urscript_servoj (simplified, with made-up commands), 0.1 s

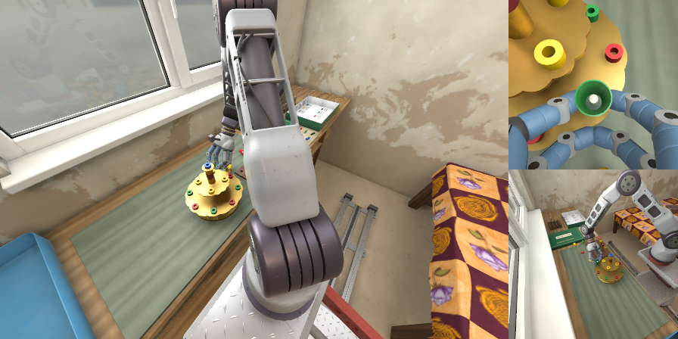R joints 39 44 105 31 60 -61, 704 -200 105, -1 58 -82, 100 0 -1, 18, tips 19 -16 145, 18 18 146, -18 4 141, -18 -5 141. Torso joints 430. Base. Head -53 45. Camera 252 125 623, 43 -56 -71, -80 -60 0
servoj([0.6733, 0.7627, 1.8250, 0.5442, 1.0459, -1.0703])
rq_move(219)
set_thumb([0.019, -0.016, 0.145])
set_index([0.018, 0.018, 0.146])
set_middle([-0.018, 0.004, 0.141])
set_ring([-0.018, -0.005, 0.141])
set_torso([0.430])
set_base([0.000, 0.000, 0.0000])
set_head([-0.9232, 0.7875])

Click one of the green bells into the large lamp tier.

servoj([0.6730, 0.7819, 1.8227, 0.5492, 1.0317, -1.0797])
rq_move(250)
set_thumb([0.019, 0.023, 0.120])
set_index([0.017, -0.036, 0.106])
set_middle([-0.018, -0.034, 0.110])
set_ring([-0.018, 0.033, 0.110])
set_base([0.000, 0.000, -0.0001])
